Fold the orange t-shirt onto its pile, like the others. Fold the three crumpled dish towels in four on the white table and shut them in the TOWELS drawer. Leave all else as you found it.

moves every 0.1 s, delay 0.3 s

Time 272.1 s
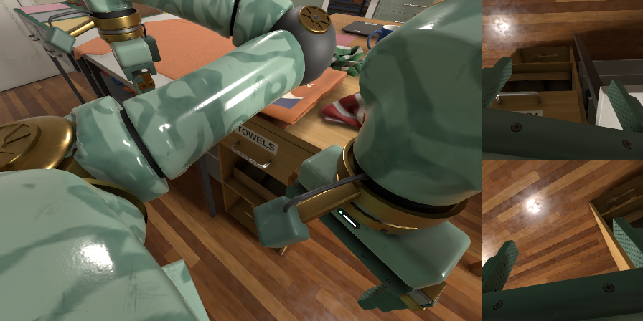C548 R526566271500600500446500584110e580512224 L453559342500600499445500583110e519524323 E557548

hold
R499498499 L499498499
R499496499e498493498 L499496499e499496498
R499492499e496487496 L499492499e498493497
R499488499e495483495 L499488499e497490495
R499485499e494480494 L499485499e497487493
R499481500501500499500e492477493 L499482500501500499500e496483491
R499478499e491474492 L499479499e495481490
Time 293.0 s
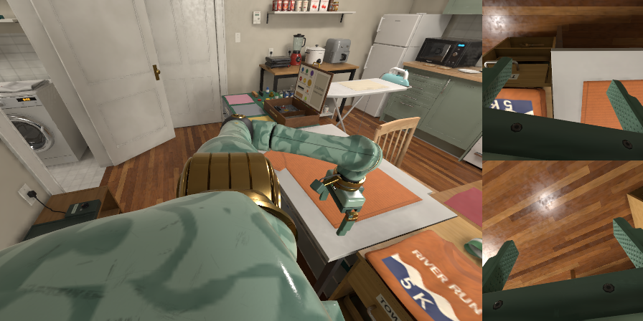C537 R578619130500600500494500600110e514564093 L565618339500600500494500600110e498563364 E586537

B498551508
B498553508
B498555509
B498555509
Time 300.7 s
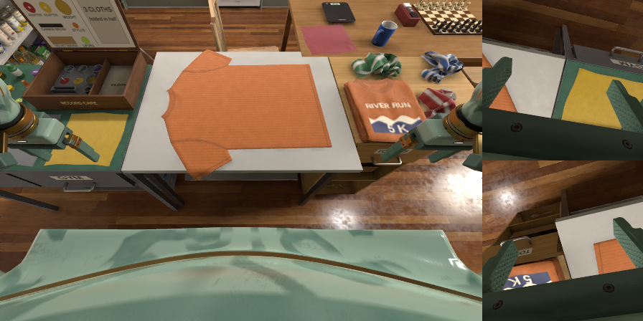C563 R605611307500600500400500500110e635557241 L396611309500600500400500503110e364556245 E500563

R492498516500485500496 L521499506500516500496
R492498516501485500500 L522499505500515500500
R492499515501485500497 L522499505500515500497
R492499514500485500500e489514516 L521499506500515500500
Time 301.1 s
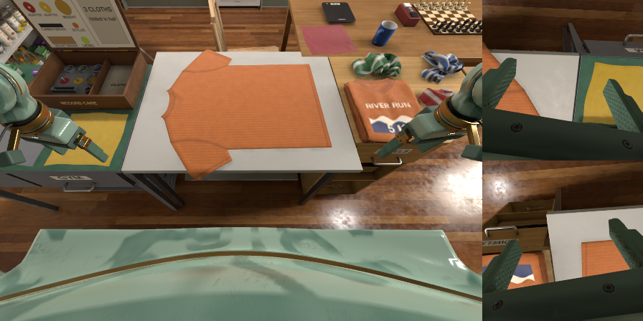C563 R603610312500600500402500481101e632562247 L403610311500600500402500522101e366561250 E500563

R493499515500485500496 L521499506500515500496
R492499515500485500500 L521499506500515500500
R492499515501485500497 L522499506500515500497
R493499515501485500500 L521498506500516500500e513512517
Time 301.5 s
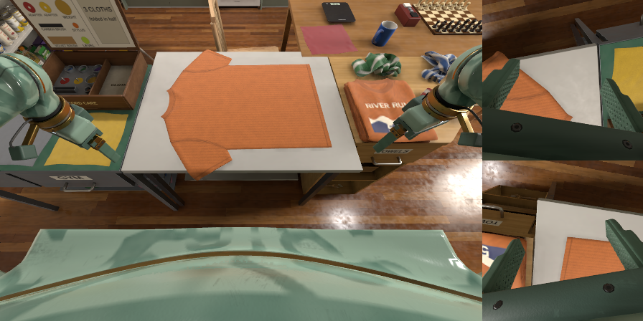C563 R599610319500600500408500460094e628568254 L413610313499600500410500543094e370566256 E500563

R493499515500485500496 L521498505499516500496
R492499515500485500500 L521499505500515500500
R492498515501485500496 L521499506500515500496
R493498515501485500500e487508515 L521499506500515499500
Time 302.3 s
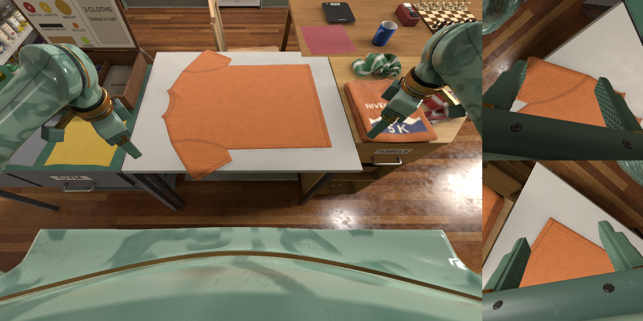C563 R593609332500600500435500424079e619574268 L431609318500600500438500578079e380574271 E500563

R493498515501485500497e492497514 L521498506500515500497e512499516
R493499515500485500500 L521499506500516500500e514501516
R493499515500485500496 L521499506500516500496e513500515
R492499515501485500500e489500513 L521499505500515499500
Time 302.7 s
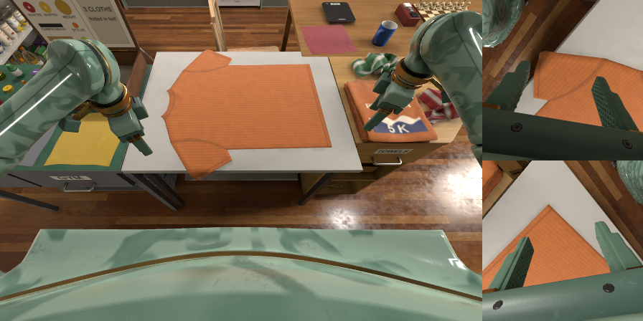C563 R590609339500600500453500412072e615574274 L440609320499600500457500590072e385573278 E500563

R492498514501485500497e492496513 L521498505500515499497
R492498514501485500500e490497513 L521498505500515500500e515499515
R493499514501486500500 L521499506500514500500e514496516
R494499512500488500500 L516499505500512500500
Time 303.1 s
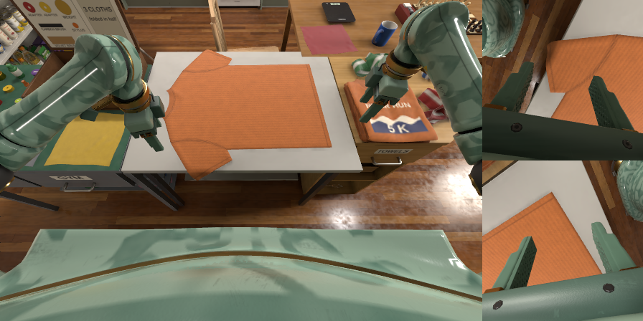C563 R587609345500600500474499403065e610574280 L449609323500600500478500598065e391574284 E500563

R496499508500492500500 L511499503500509500500
R498499503501496500500 L506499501
R499499500501499500497 L502500499500501500497
R500499500500500500497 L500500499500500500497
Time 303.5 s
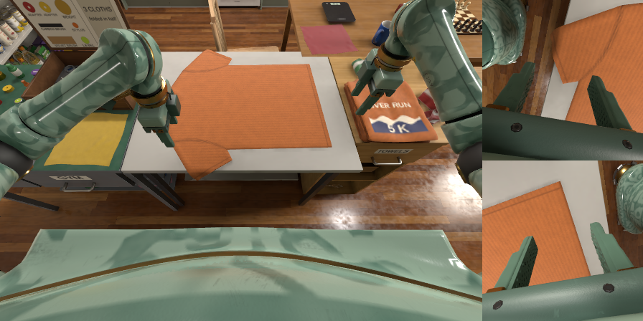C563 R584608351500600500494499400062e606573286 L457608325500600500499500600062e397573290 E500563

hold
hold
R500500499 L500499499
L500499499
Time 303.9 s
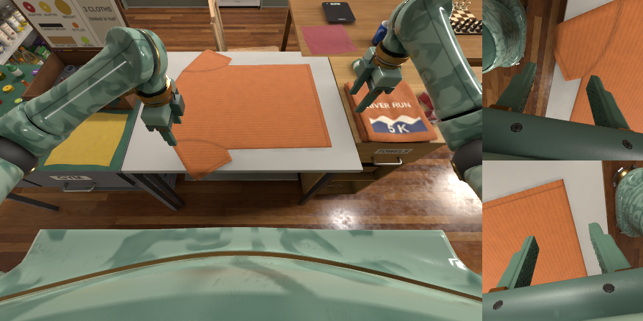C563 R584608352500600500498500400059e605573287 L458608325500600500503500600059e398573291 E500563

hold
hold
R500503500501503500500 L500504500501496499500
R500508500502507501500 L500508500502493498500
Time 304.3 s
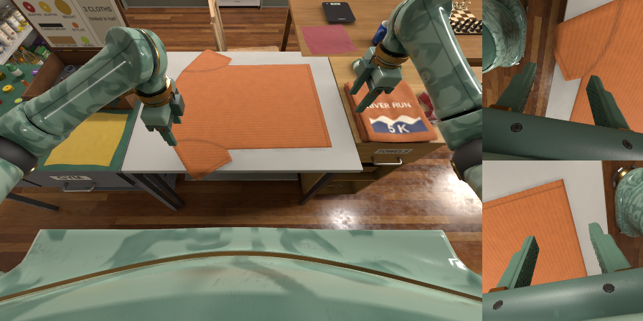C563 R584608352500600500498500400059e605574287 L458608325500600500503500600059e398573291 E500563

R499513500502511502500 L500512501502489497500
R499515500503514503500 L500515501503487497500
R500517500503515503500 L500518501504485497500
R500517500504515503500 L500518501504485497500e503519483
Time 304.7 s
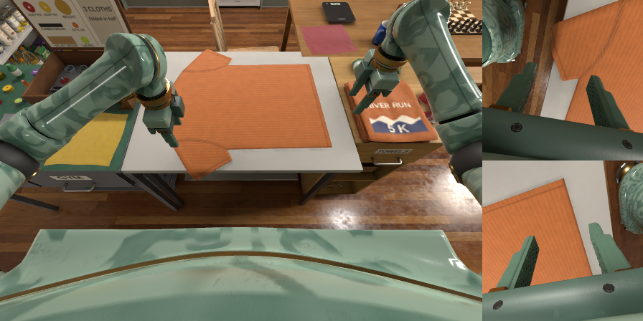C563 R584610352499600502491501400059e605575286 L458610326502600502496498600059e398575290 E500563

R499517500504515503500 L500517501504485496500e504519483
R499517501504515504497 L500517501504485496497e503517484
R499517501503515504500 L500517502504485497500e502515485
R500517501503515503500 L500517502504485497500
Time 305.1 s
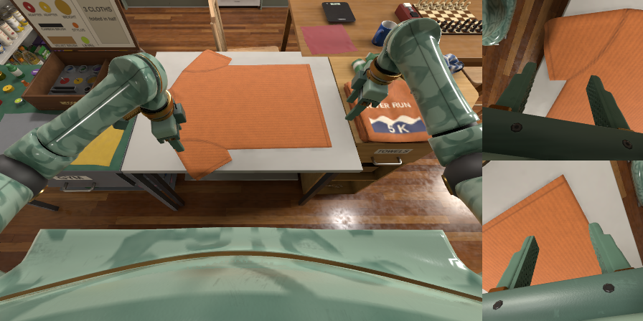C563 R584618353495600507470506405059e604580282 L458618326505600507474495596059e398582284 E500563

R500517500503515503500 L501517501504486497500
R499518500503515503500 L501517501504486496500
R499517500504515503500e494513489 L500517501503485496500
R500517500504515503500 L500517501503485496500
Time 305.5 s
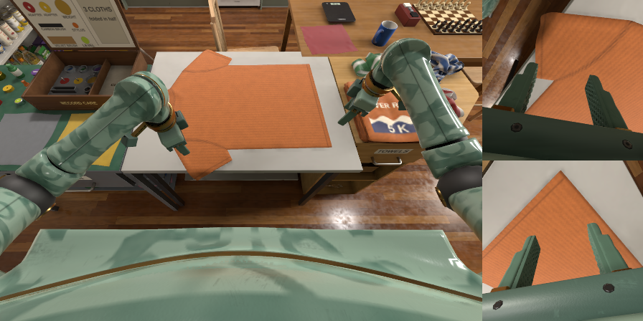C563 R583625353492599513449508414056e603584277 L459625327508599513453492588056e399588277 E500563

R499517500503515503500 L500517502504485497500
R499517500503515503497 L500517502504486497497
R500517501504515503497 L500517501504485497500
R500517501504515503500 L500517501504485496500
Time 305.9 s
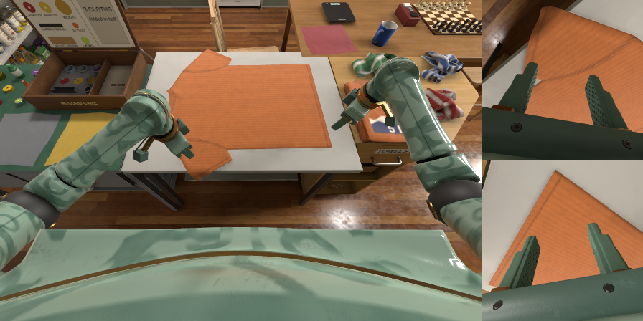C563 R583633354492598520431509428056e601589273 L459633328510598519435492575056e400593271 E500563

R499517500503515503500 L501517501504485496500
R499517500503515503500 L501517501504485497500
R499517500503515503500 L500517501504485497500e509511486
R499517501504515503500 L500517501504486496500
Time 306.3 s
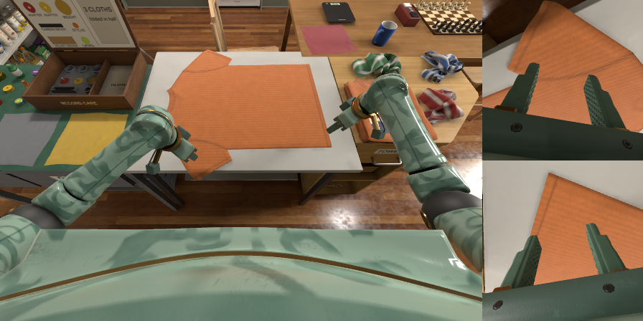C563 R583640354492596527417509445053e600593269 L459640329509596527419492559053e401597266 E500563

R499518500504515503500 L501517501503486496500
R500517500503515503497 L500517502503485497497
R499517500503515503497 L500517502504485497500
R500517501504515503500 L500517501504485497500
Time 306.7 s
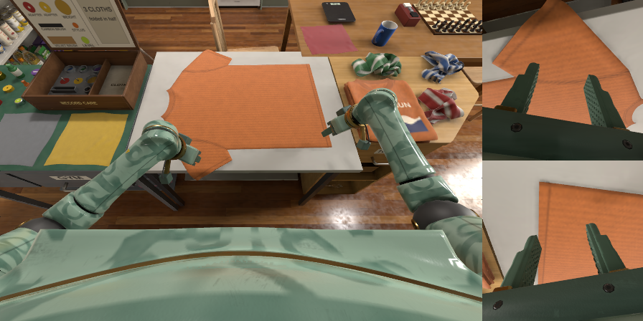C563 R582647354495594533406507465053e597597265 L459647329508594533408494539053e405601260 E500563

R499517500504515503500 L500516501504485496500
R499516500503514503500 L501516501504486496500
R499513500502511502500 L500513501503489498500
R500509500502508502500 L501509501502492499500
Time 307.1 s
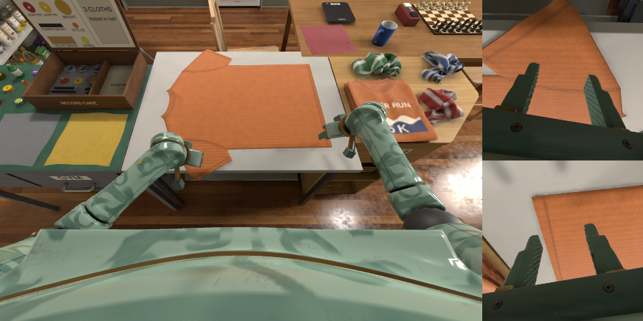C563 R582655355498592539401503487050e593600262 L459655330504592538402497518053e409604256 E500563

R500504500 L500504500501496499500
hold
R499500500500500500500
hold
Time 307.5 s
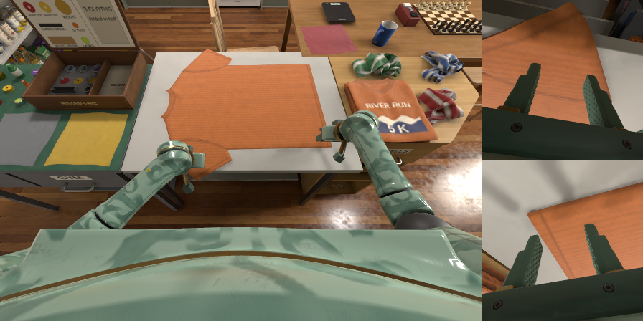C563 R582660355501591542400500502050e589603261 L459660331501591542400500502050e412607253 E500563

hold
hold
R500500500 L500501500
R501502500 L500503500
R500505500 L500505500
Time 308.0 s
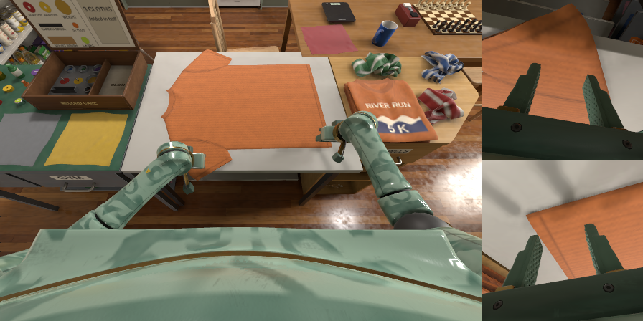C563 R582660355501591542400500502050e589603261 L459660331501591542400500502050e412607252 E500563

R500506501 L500506500
R500505501 L500505500
R500505501 L500505500
R500505500 L500505500
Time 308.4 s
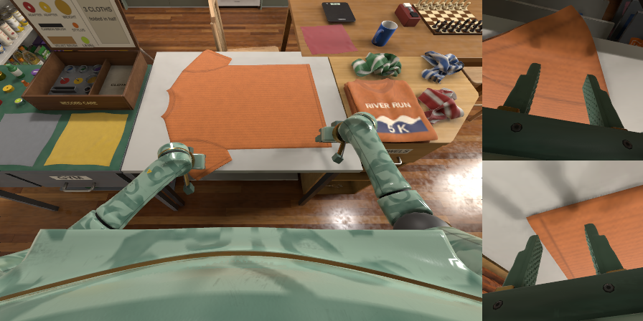C563 R582662355501591542400500502050e589603261 L459662331501591542400500502050e412607252 E500563

R500505500 L500506500
R500505500 L500505500
R500505500 L500505499
R500505500 L500505499
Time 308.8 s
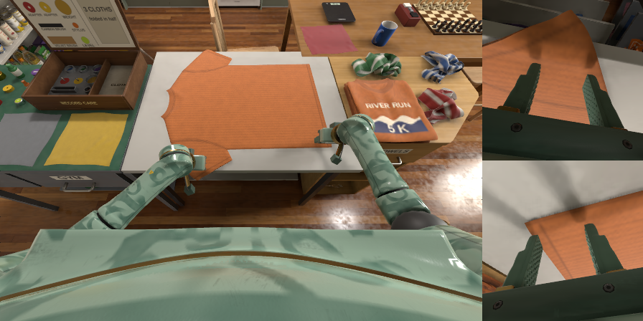C563 R582664356501591542400500502050e588603261 L459664331501591542400500502050e413607252 E500563

R500505500 L500506500
R500505500 L500506500
R500500499 L500499499
hold
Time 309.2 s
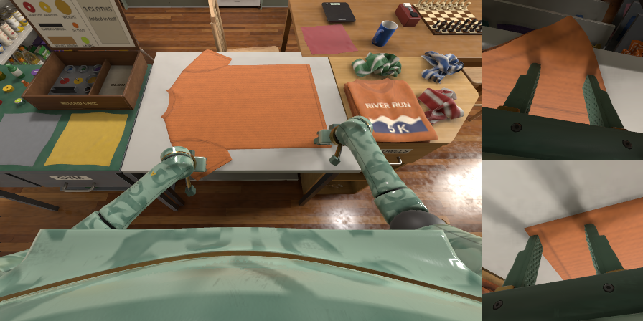C563 R582666356501591542400500502050e588603262 L459666331501591542400500502050e413607252 E500563

R500500500 L499499501
hold
hold
R500500500 L500500500
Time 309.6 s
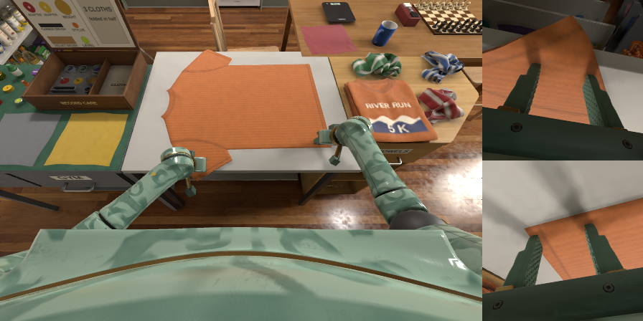C563 R582666356501591542400500502050e587603262 L459666331501591542400500502050e413607252 E500563

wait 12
R500502500 L500501500
L500502500
R500502499 L500503500
L500503500
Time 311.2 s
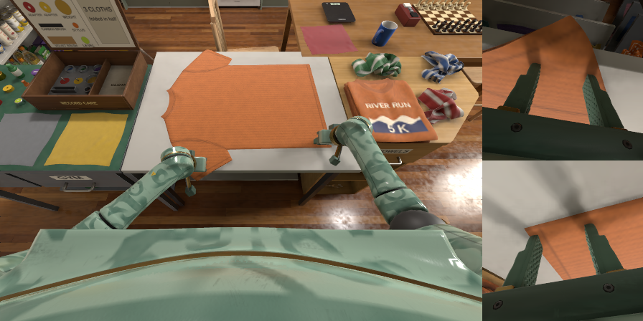C563 R582666356501591542400500502050e588603262 L459666331501591542400500502050e413607252 E500563

R500503500
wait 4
R499503499500500500490 L500503500500500501490
R498503499500500500490 L501503500500500501490
R497503500500500501494 L502503499500500501496
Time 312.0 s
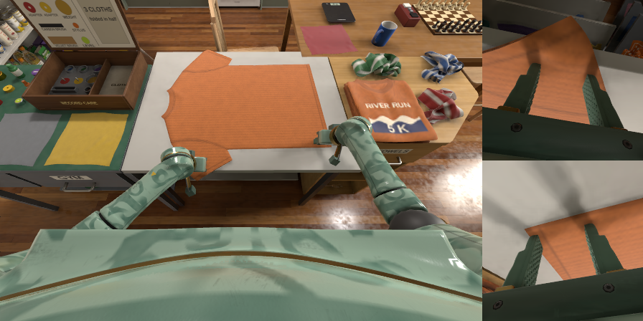C563 R582666356501591542400500502050e587603262 L459667331502591542400501502050e413607253 E500563

R496503500 L503503499
R496503500499500501493 L503503500499500500493
R496503500 L504503500499500500500
R496503500499500500494 L503502499499500500494
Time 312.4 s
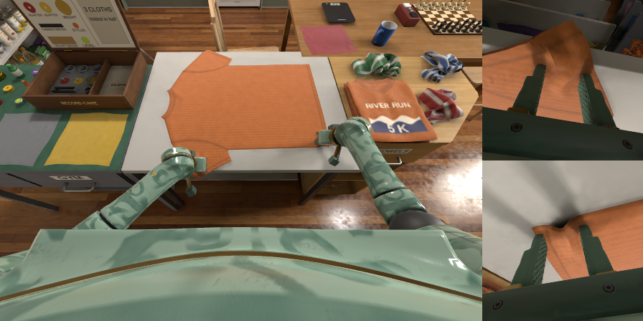C563 R582666356502590543400501502036e587603262 L460667331501590543400500502036e414607253 E500563

R495503499 L503503499
R495503499500500501493 L503503499500500501494
R496503499 L504502499
R497503500500500501494 L504503499499500500494
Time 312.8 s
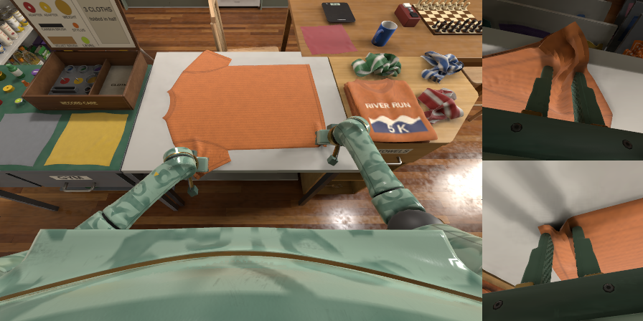C563 R581666356502591542400501502024e586603262 L461667331502590543400501502023e415607253 E500563

R496503500499500500500 L504503500
R496503500499500500496 L503503500500500500496
R496503500 L503503499500500500500
R496503499500500501495 L503502499
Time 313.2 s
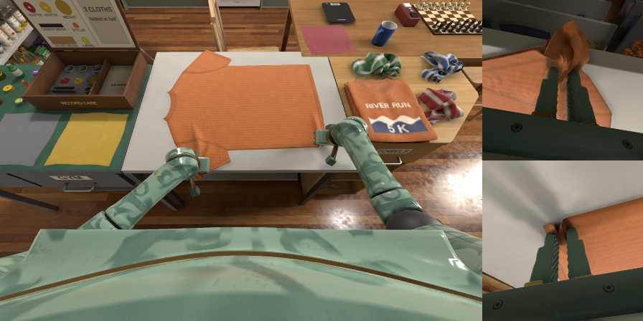C563 R579666356501590543400500503011e586604262 L462667331501590543400500502011e416608253 E500563

R496503499 L504503499
R497503499 L504503500
R498503500499500500500
R498503500 L502502499
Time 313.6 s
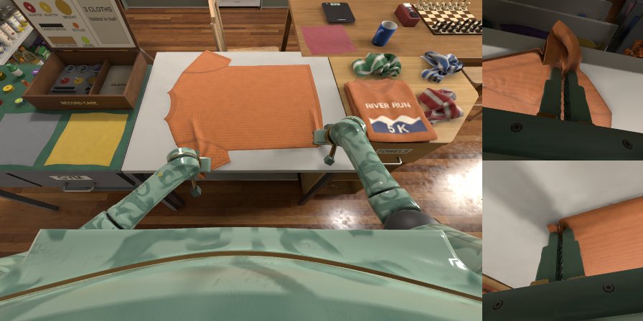C563 R578666356502590543400500503003e585604262 L463667331501590543400500502006e417608253 E500563

hold
hold
hold
hold
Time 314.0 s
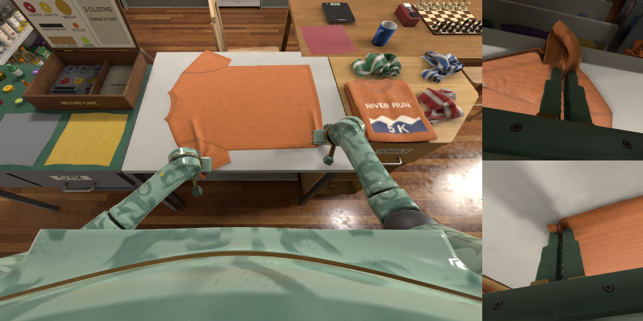C563 R578666356502591542400501503003e585604263 L464667331501590543400500502006e417608253 E500563

R499498497498499500500 L501497498498500500500
R499493495497499501500 L501492495496500500500
R500486493495500501500 L501486493495500500500
R499482491494500501500 L500482490494500500500
R500483489494500500500 L500483489493500500500
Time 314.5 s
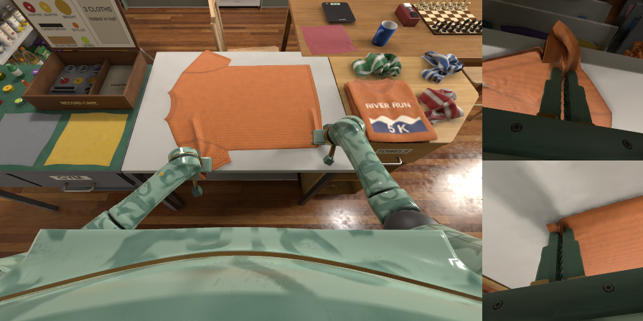C563 R577665355501591541400501502003e585604262 L464666330501591541400500502005e417608253 E500563

R500486488493500500500 L500487488493500500500
R500489487493500500500 L500490487493500500500
R500489486493500500500 L500490487493500500500
R500490485493500500500 L500490486493500500500
